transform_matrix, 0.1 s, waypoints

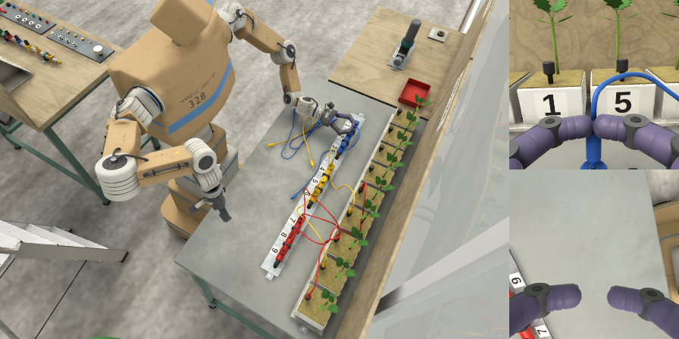R 356 -333 1040, 7 -1 -100, -94 34 -7, 18, tips 0 -17 130, 0 17 131. L 597 314 937, 100 -1 -2, -1 -100 0, 0, tips 0 8 131, 0 -8 132. Base. Camera 697 -679 2083, -27 45 -85, 86 51 0
right matrix: -0.339 -0.938 0.072 0.356 -0.941 0.339 -0.008 -0.333 -0.017 -0.070 -0.997 1.040; gripper: 0.018; thumb: 0.000 -0.017 0.130; index: 0.000 0.017 0.131
left matrix: 0.020 -0.009 1.000 0.597 0.003 -1.000 -0.009 0.314 1.000 0.003 -0.020 0.937; gripper: 0.000; thumb: 0.000 0.008 0.131; index: 0.000 -0.008 0.132
base: 0.000 0.000 0.000

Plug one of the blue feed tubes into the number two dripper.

right matrix: -0.344 -0.936 0.070 0.357 -0.939 0.344 -0.008 -0.333 -0.017 -0.068 -0.998 1.040; thumb: 0.000 -0.017 0.131; index: 0.000 0.018 0.131
left matrix: 0.023 -0.008 1.000 0.591 0.003 -1.000 -0.008 0.315 1.000 0.003 -0.023 0.927; thumb: 0.000 -0.019 0.105; index: 0.000 0.030 0.090
